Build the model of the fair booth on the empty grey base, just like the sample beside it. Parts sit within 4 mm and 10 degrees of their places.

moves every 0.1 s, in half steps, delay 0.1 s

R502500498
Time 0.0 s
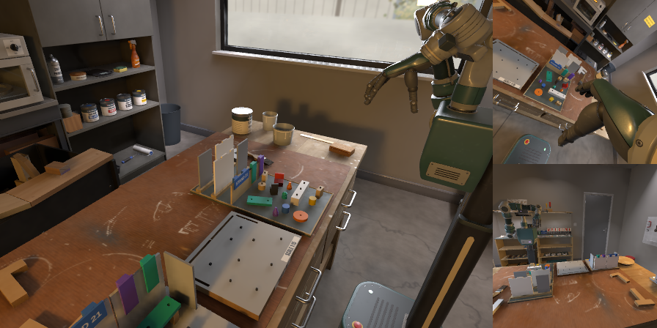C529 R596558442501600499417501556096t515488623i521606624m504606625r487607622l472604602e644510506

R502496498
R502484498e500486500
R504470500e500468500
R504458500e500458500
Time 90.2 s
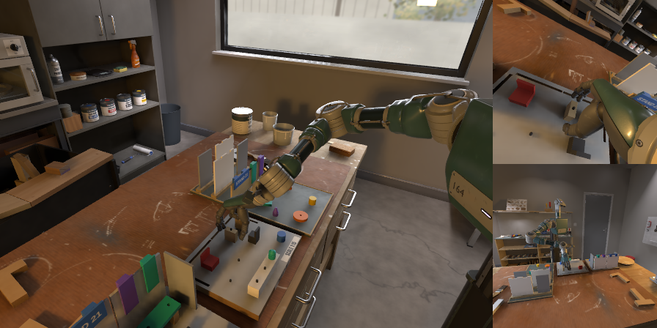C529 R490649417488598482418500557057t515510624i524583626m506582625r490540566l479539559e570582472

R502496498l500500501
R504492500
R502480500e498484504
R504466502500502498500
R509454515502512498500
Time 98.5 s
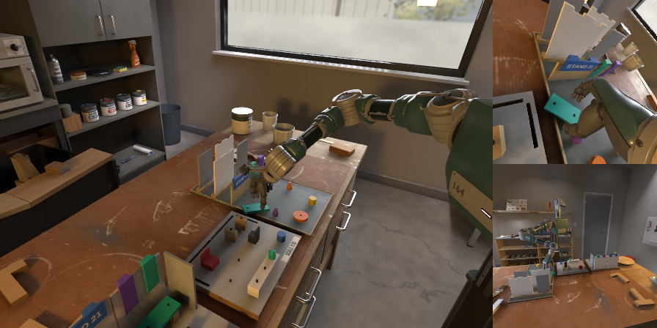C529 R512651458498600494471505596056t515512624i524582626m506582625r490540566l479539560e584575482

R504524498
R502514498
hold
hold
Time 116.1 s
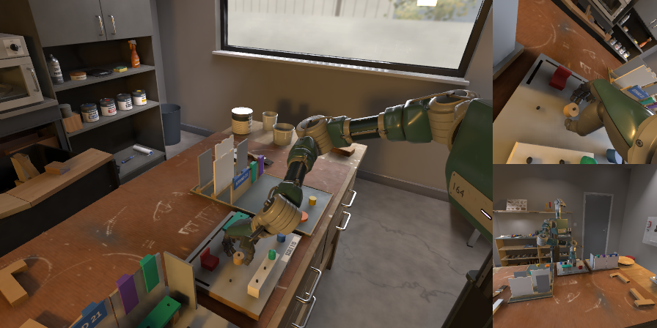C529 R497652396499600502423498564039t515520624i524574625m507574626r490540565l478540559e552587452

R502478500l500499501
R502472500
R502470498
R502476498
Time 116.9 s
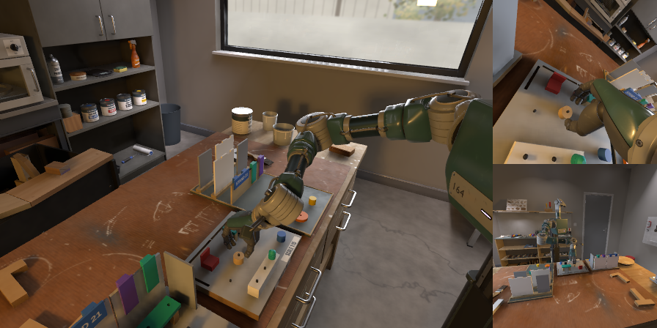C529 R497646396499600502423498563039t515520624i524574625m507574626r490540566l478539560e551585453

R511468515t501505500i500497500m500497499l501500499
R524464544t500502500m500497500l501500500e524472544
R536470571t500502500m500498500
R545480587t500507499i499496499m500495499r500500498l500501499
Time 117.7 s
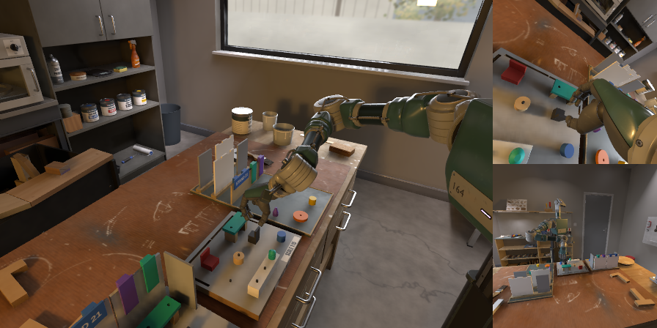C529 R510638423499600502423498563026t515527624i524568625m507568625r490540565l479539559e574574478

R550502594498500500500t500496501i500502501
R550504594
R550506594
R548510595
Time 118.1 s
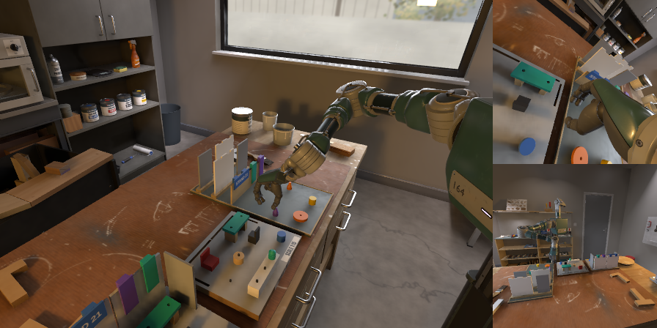C529 R520639444499600501423499563032t515523624i524570626m507570625r490540566l478539560e595565488

R547514593500500498500
R547514593
R547516593
R548518595
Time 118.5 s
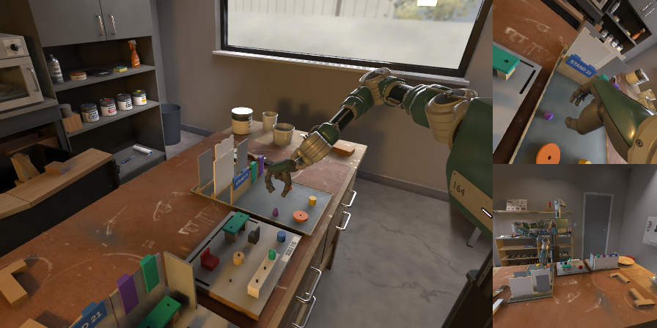C529 R529641462500600501423499563032t515523625i524570626m507570625r490540566l478539560e608558491

R545516593
R545514589e556470498
R542514581
R531510562
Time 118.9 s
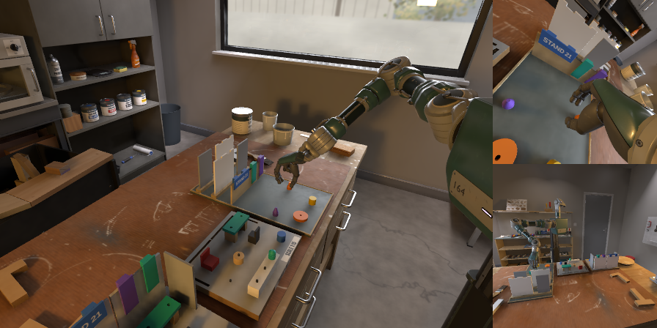C529 R540646484500600501423499563032t515523625i524570626m507570625r490540566l478539560e624549491

R521506538
R509502517500500498500
R502500504
hold
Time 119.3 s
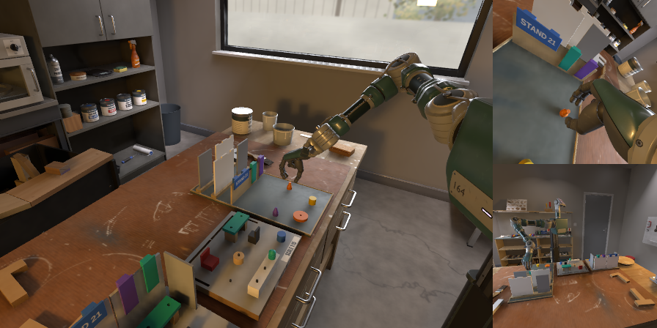C529 R543647492500600500423500563032t515523625i524570626m507570625r490540566l478539560e626547490

hold
hold
hold
R502518498500502502500
R504536496
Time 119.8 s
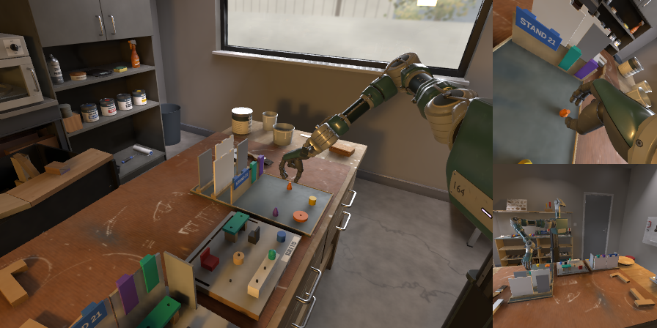C529 R543647492500600500423500563032t515523625i524570626m507570625r490540566l478539560e625548491

R502540498
R502534498
R502520498
hold
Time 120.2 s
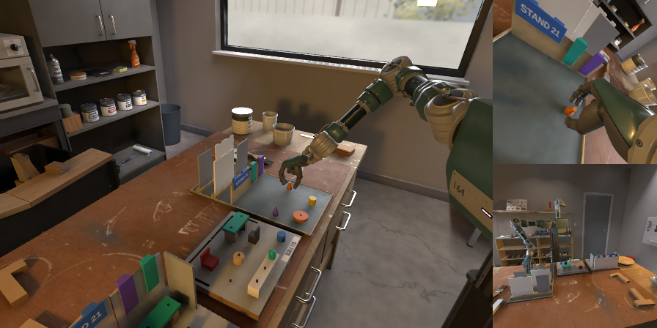C529 R543655492500600500423500564032t515523625i524570626m507570625r490540566l478539560e621551491

R502500498
hold
Rt500504500i500496500m500498501
Rt500506500i500494500m500492501
Rt500506500i500494500m500490500
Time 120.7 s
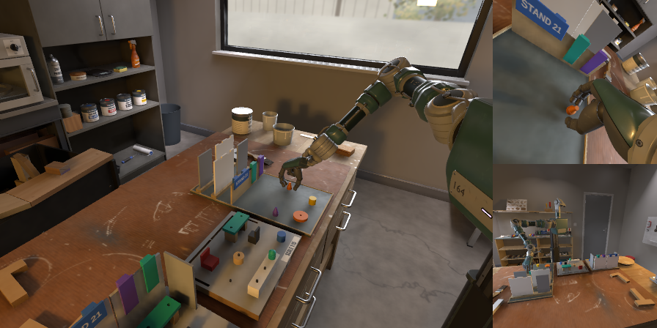C529 R543656492500600500423500564028t515525625i524568626m507569626r490540566l478539560e621551491

Rt500505500i500494500m500494500
Rt500504500i500495500m500496500
Rt500501500i500498500m500499500
Rt500506498i500497499m499495498r500500499l501500499
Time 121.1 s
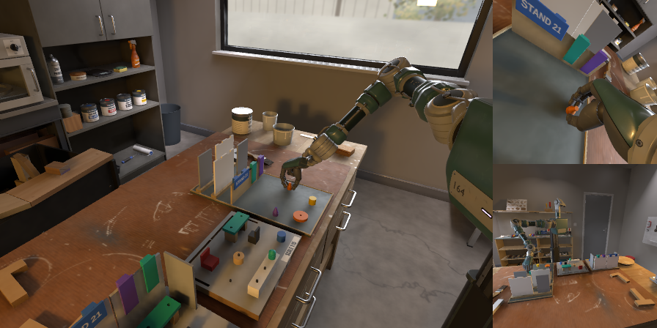C529 R543656492500600500423500564015t515531625i524561626m507561626r490540566l478539560e621551491

Rt501512496i499495498m499494497r500500497l501500497
Rt501513496i499494498m499493497
Rt501513496i499493497m500493497r500500497l501500497
Rr500500497l501500498
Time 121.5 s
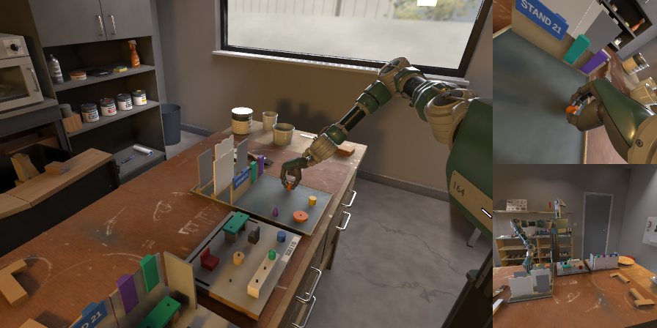C529 R543656492500600500423500564012t516533624i524560625m506559625r490540563l479539557e621551491

Ri499493498l501500498
Rr500500497l500500498
R502496496
R499484490r500501497l500500498
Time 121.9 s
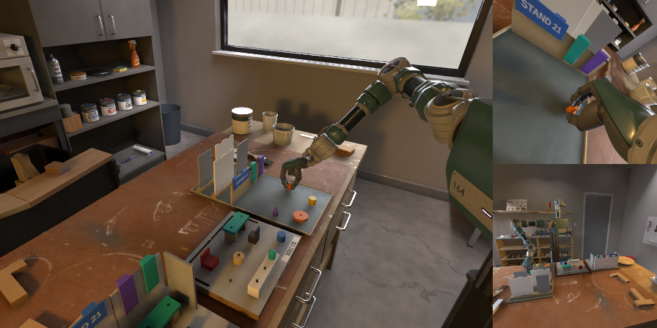C529 R543656492500600500423500564012t516533624i524560625m506559625r490540560l479540554e621551491

R496470478
R488462451
R482460423r500501498l500501499
R475462406500500502500
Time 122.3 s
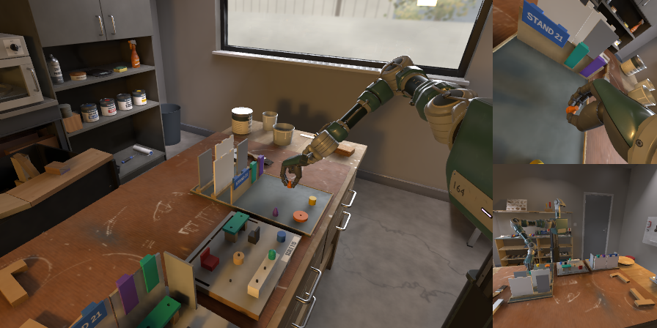C529 R542650485500600500423499564012t516533624i524559625m506559625r490541558l479540553e622550491

R472466400
R474470398t500513496r499501499l500501499
R476470398
R474470398
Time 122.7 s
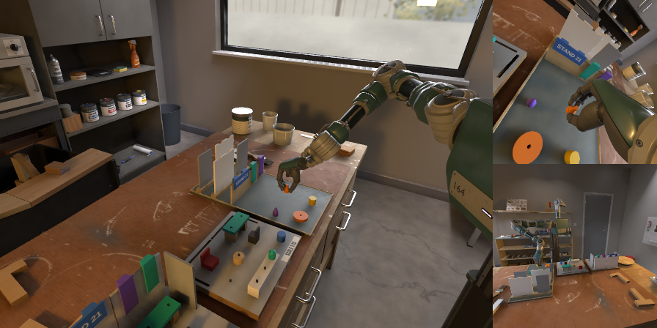C529 R536643463499600501423499564012t515533624i524559625m506559625r490542556l478541551e612556491

R474470398
R474474398500498502500
R474478398e412538477
R476484396e403538469
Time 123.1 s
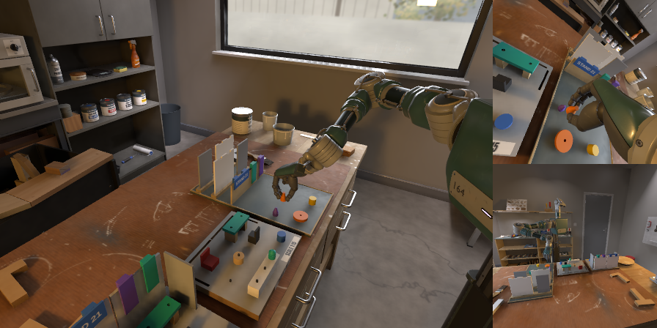C529 R530637442498600500423498564012t515533624i524559625m506559625r490542556l478541551e595565488

R474488396e398540458
R474494394500500502500e400544448
R474496394e403542439
R476498394e408542431
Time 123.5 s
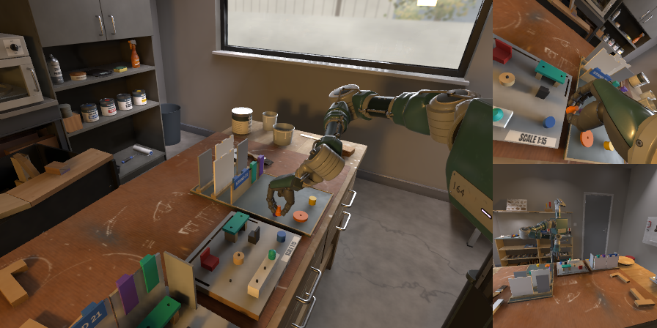C529 R524635422498600500423498564012t515533624i524559625m506559625r490542556l478541551e578572480

R474498396e414538423
R474500396500500502500e419532414
R476504396e429530413
R478514403e443530416
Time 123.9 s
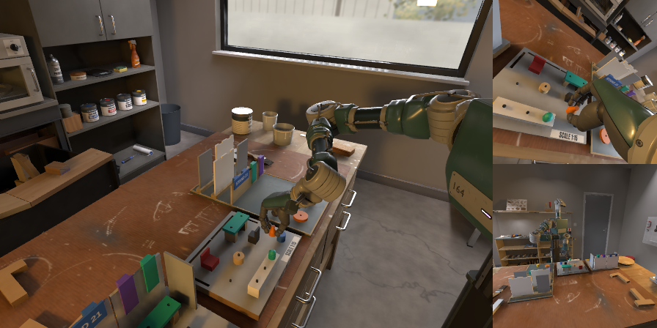C529 R518635397497600501423497564012t515533624i524559625m506559625r490542556l478541551e554582458

R479524417e458530425
R488532447e478524452
R496532474
R502518494
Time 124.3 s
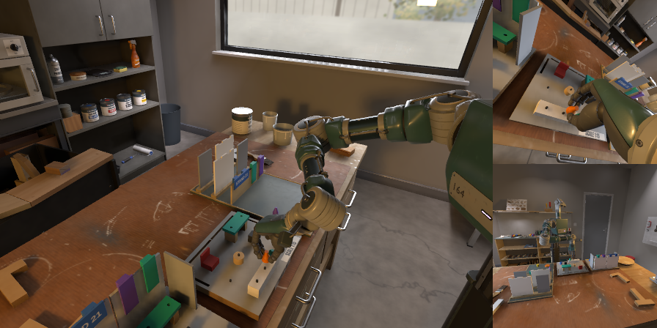C529 R514641382497600501423497564012t515533624i524559625m506559625r490542556l478541551e548587446

R502506498
hold
hold
hold
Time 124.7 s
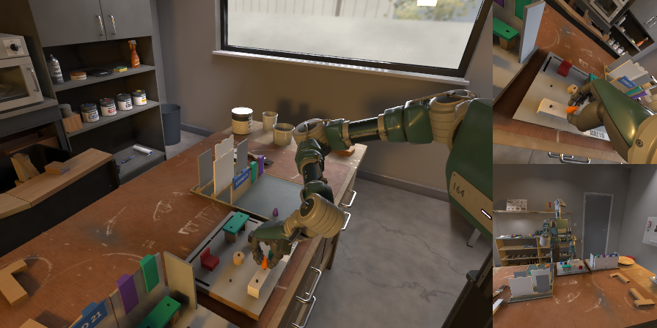C529 R513642382497600500423497564012t515533624i524559625m506559625r490542556l478541551e549588446

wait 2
R502502500
R502506500502500498500
R504510500
R504510498
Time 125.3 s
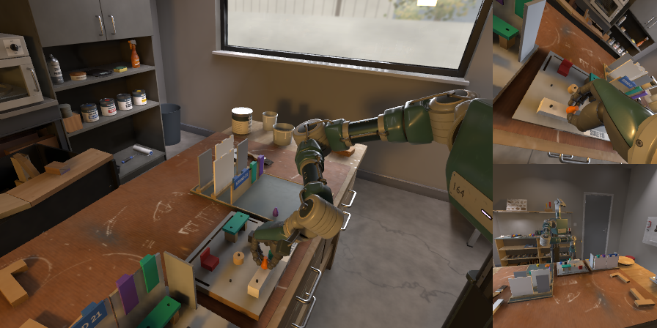C529 R513643382497600501423497564012t515533624i524559625m506559625r490542556l478541551e549588446

R502510498
R502508498
hold
hold
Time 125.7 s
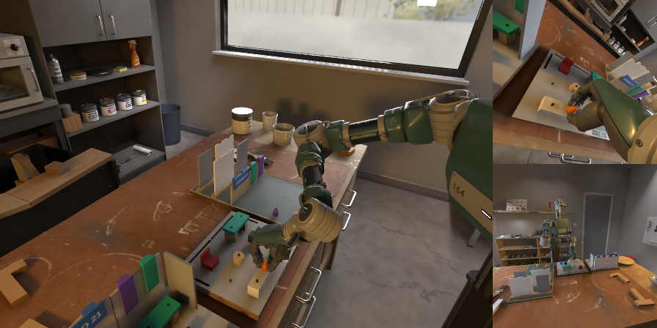C529 R514646382498600501423497564012t515533624i524559625m506559625r490542556l478541551e549589446

Rt502513496i498493497m500494498r500501500
hold
hold
Rt501507498i499496499m500497499
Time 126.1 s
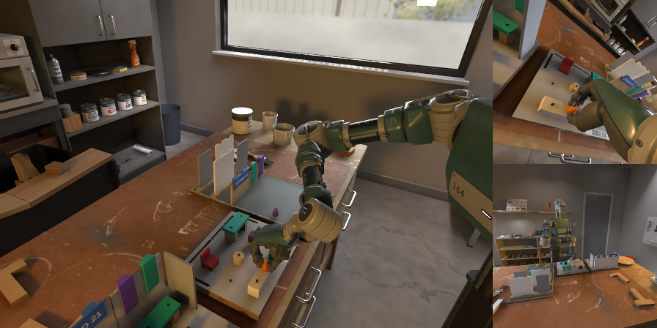C529 R514646382498600501423497564012t515533624i523560625m506559625r490543556l478541551e549589446

Rt499500500i501500500m499500500r500499500
Rt499499500i500501500m500501500
Rt500499500i500501500m500502500
Rt500498500i500502500m500502500
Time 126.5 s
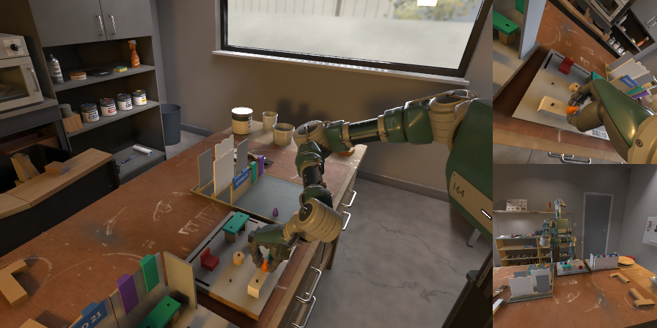C529 R514645382498600501423497564015t515531624i524561625m506561626r490542556l478541551e549589446

Rt500497500i500503500m500503500
Rt500492500i500509500m500509500r500500503l500500502
Rt500487500i500514500m500514500r500499504l500499503
Rt500483500i500517500m500517500r500497505l501498506
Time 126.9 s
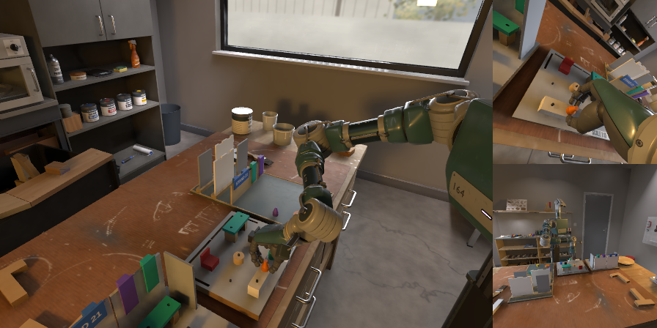C529 R514645382498600501423498564032t515523624i524570625m506570626r490542559l478541553e549589446

Rt500484500i500516500m500516500r500499506
Rt500490500l500500503
Rr500501503l500500502
Rr500500502
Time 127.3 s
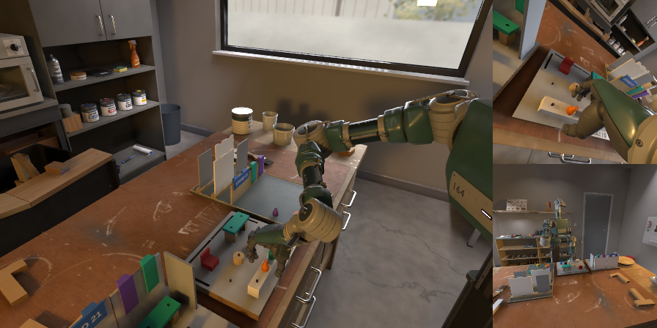C529 R514645382498600501423498564063t515508624i524586625m506586626r490541565l478540558e549589446

hold
Rl501500501
R502498498
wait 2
R502498498
R502496498
R502486498
R502472498
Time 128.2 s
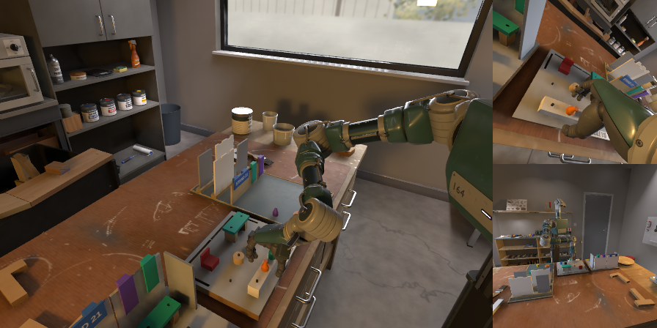C529 R514645382498600501423498564064t515507624i524586625m506586626r490540566l479539559e549589446

R509460509500494500500
R519456533500480500500
R531468558500464500500e545454589
R542492579500452500500e577448614
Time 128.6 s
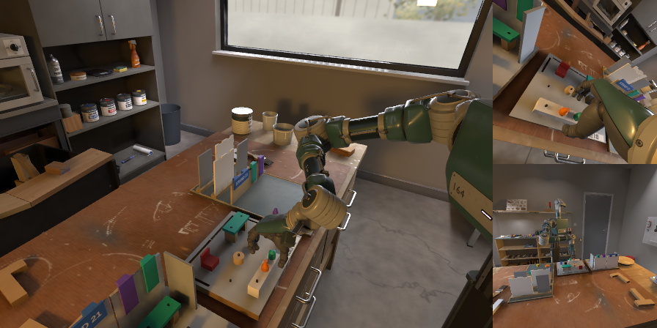C529 R515638385498600501419498558064t515507624i524586625m506586626r490540566l479539559e550585451

R549512588500446498500e606448622
R551520590502444498500e628446618
R551520588502444498500
R551520588500444498500
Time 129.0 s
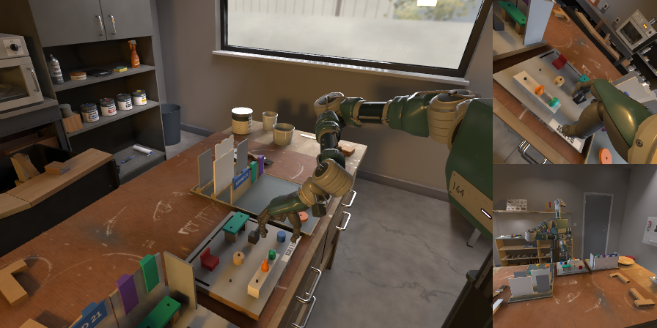C529 R526639406498600501402498518064t515507624i524586625m506586626r490540566l479539559e579571481

R549520588500442498500
R549520588500442498500
R545520583498448498500
R540516573498456500500
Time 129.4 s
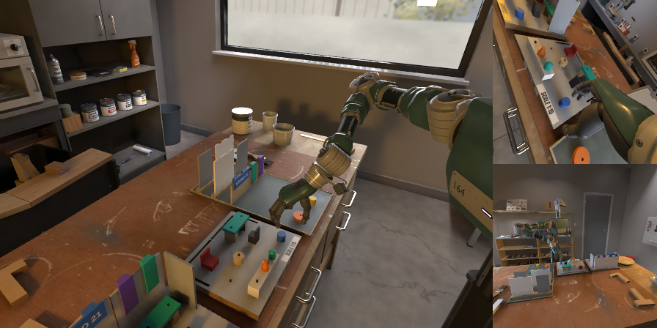C529 R536644426500600501403500476064t515507624i524586625m506586626r490540566l479539559e608558491

R535514563500460500500
R528514554500464500500
R521514542500472500500
R519514537500476500500
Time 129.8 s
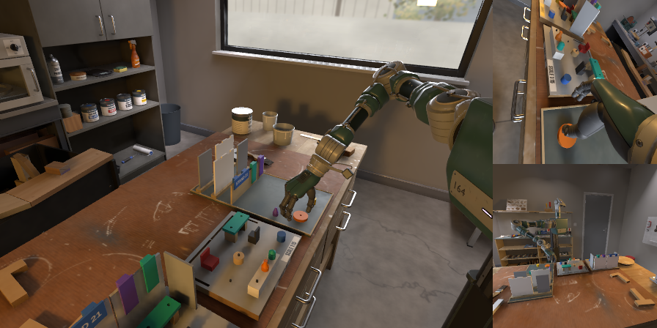C529 R543647439500600500413500450064t515507624i524586625m506586626r490540566l479539559e619552491

R521514532500476500500
R518516529502480502500e500482498
R514520521502484502500
R511520513500488500500
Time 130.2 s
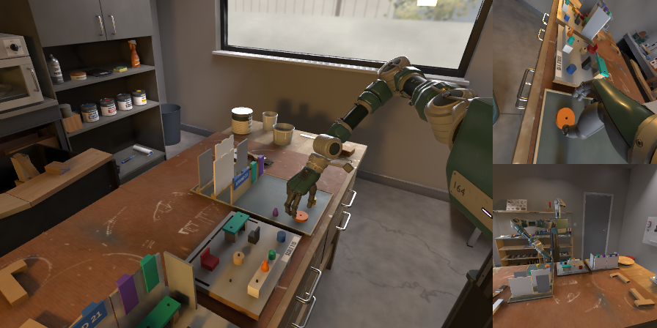C529 R547650447500600500422500438064t515507624i524586625m506586626r490540566l479539559e620549491

hold
hold
hold
hold
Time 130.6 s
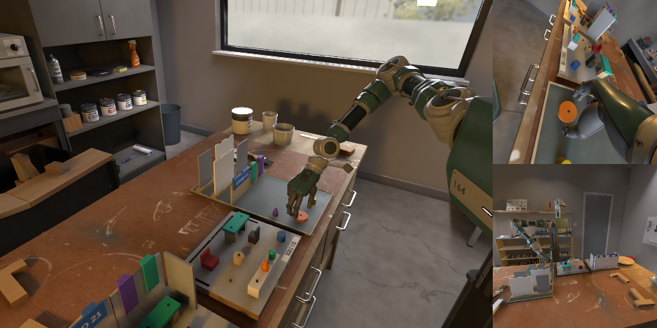C529 R548652448500600500424500435064t515507624i524586625m506586626r490540566l479539559e620550491

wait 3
R502500494
hold
R502500494
hold
hold
